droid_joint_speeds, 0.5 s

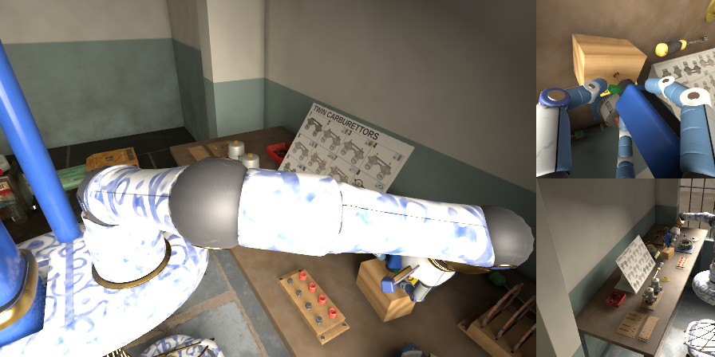R joints 76 64 59 66 -16 75 -93, 516 -319 968, 28 50 -82, 40 72 57, 54, tips 0 -34 147, 31 18 147, -31 18 147. Torso joints 536. Base. Camera 83 -530 1410, 44 73 -52, 86 -50 2

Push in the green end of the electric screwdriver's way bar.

[0.00, 0.00, 0.00, 0.00, 0.00, 0.00, 0.00, 1.00, 0.000, 0.051, -0.024, -0.061, -0.034, -0.038, 0.061, -0.034, -0.038, 0.000, 0.000, 0.000, 0.000]
